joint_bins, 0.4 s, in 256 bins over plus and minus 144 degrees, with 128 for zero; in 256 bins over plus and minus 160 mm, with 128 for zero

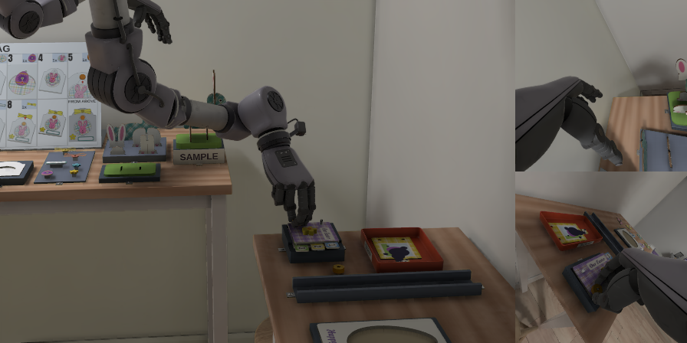R joints 5 -6 67 -42 -85 113, 383 -327 50, 0 0 -100, -24 -97 0, 11, tips 14 34 124, 22 62 125, 5 58 125, -12 43 56, -28 40 51. L joints 23 23 88 24 -74 -1, 592 425 282, 0 0 -100, -100 0 0, 96, tips 15 12 123, 26 -105 124, 5 -106 125, -16 -106 122, -40 -102 103. Torso joints 731. Base. Camera -656 -1325 609, 65 69 -31, 73 -68 0

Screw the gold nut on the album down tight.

128 128 128 128 128 129 0 128 128 128 128 128 128 128 128 128 128 128 128 128 128 128 128 128 128 128 128 128 255 128 128 128 128 128 128 128 128 128 128 128 128 128 128 128 128 128 128 128
